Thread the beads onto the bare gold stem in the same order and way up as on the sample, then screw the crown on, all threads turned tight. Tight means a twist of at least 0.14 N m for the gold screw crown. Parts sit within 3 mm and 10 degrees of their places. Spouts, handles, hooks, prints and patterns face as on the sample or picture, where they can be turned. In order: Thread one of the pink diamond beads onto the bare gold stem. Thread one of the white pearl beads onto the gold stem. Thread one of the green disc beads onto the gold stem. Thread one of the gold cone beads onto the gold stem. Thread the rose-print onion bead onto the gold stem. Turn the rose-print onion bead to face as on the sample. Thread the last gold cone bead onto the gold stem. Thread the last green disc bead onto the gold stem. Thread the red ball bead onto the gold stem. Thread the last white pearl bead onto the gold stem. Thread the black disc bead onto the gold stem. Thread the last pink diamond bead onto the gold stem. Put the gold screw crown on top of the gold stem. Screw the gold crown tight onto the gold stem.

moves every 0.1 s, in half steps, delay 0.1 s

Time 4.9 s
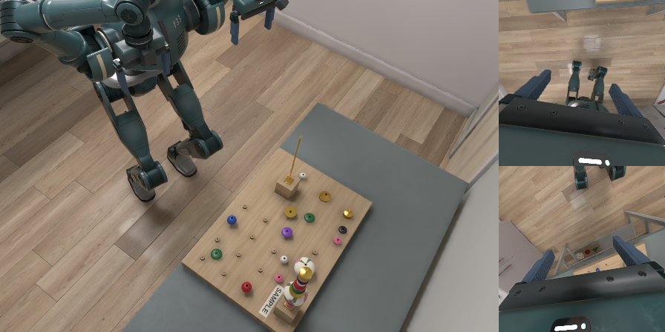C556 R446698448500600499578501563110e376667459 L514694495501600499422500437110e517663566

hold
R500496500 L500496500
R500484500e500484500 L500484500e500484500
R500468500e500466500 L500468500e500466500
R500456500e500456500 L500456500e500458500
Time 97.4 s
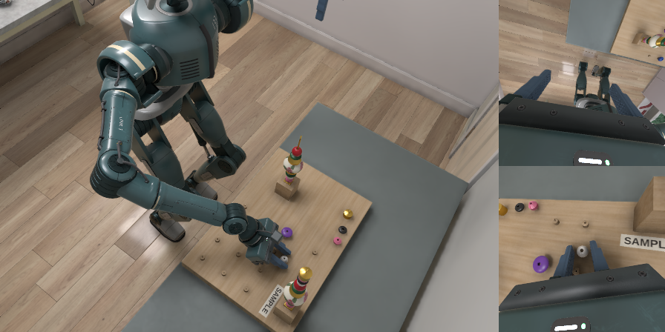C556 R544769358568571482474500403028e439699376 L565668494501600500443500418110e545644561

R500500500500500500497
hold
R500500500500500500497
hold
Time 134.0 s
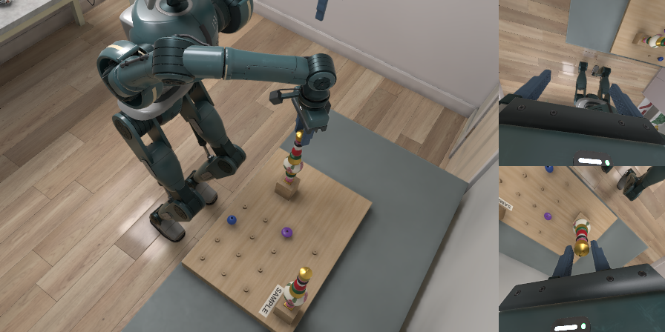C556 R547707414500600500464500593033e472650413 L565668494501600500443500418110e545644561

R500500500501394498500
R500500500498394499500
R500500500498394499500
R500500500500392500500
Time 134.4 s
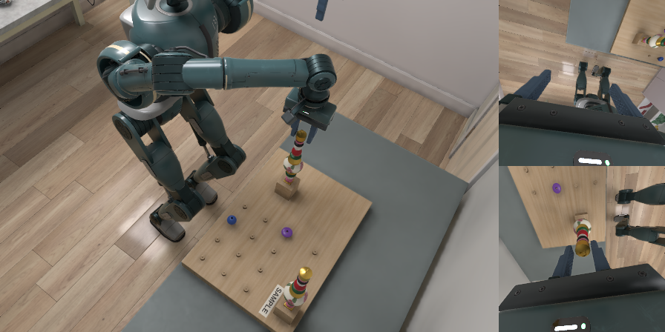C556 R547707414500600500408500540033e472655408 L565668494501600500443500418110e545644561

R498502499500392500500
R500502500500392500500
R500500500500392500500
R500500500501394498500e502512489
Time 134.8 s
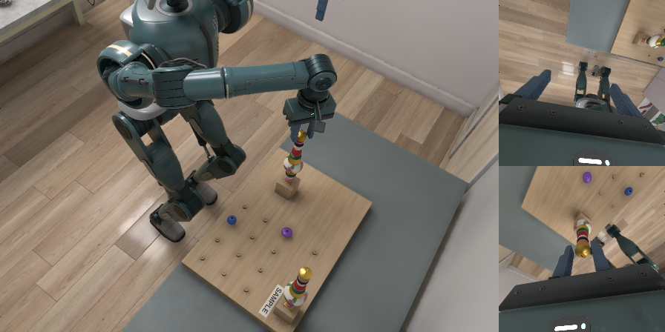C556 R547707414500600500408500460033e473659404 L565668494501600500443500418110e545644561

R500500500501394498500
R500500500500392500500
R500500500498392499500
R500500500499394497500
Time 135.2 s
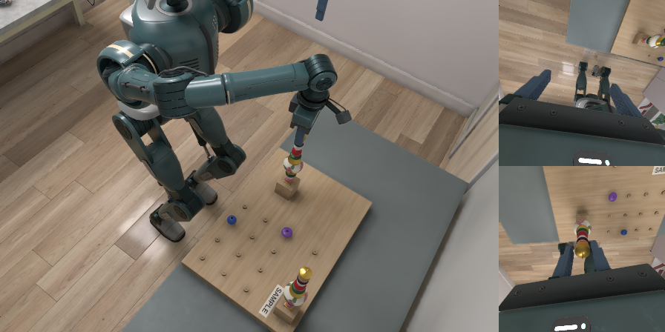C556 R547707414500600500466500406033e474663402 L564668494501600500443500418110e545644561

R500500500500394500500
R500502500500392500500
R502500501500392500500e502510497
R500500500500392500500
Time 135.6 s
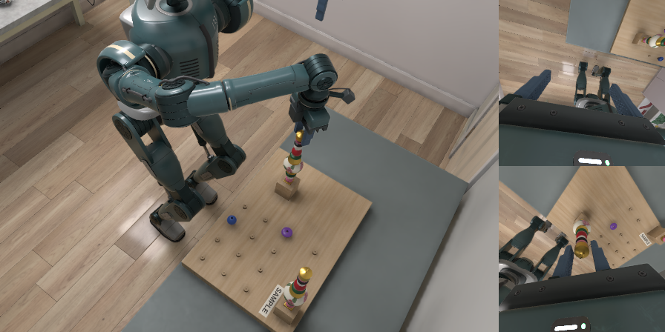C556 R547707414500600500545500411033e474667399 L565668494501600500443500418110e545644561

R499500502500392500500
R500500500501392498500
R500500500501394498500
R500500500500394500500
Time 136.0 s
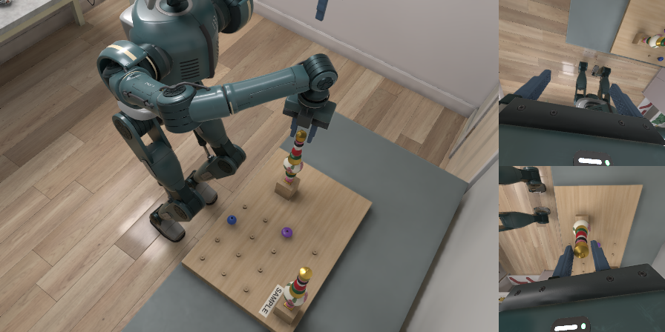C556 R547707414500600500596500472033e475670398 L565668494501600500443500418110e545644561

R500500500500392500500e504508498
R500500500500392500500
R500500500500394500500
R500502500500392500500
